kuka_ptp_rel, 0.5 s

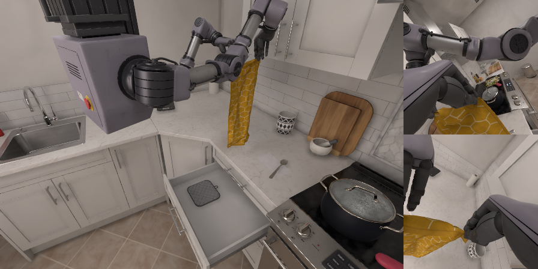R joints 81 -6 54 25 -106 -32, 699 -125 857, 0 0 -100, 62 78 0, 0, tips 14 39 125, 21 50 126, 5 52 125, -11 47 122, -28 48 109. L joints 60 -18 87 63 -110 -33, 551 -77 856, -7 -51 -85, 3 86 -52, 0, tips 14 -39 126, 20 -46 124, 5 -50 127, -11 -47 122, -28 -48 109. Torso joints 780. Base. Camera -213 -664 1052, 58 62 -53, 72 -70 -3

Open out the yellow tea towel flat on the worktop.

R: PTP_REL {A1 -0.22, A2 -0.18, A3 -1.09, A4 -0.28, A5 1.23, A6 -0.48}
R: GRIP(0.4)
L: PTP_REL {A1 0.06, A2 0.23, A3 -1.08, A4 -0.48, A5 -0.37, A6 -1.93}
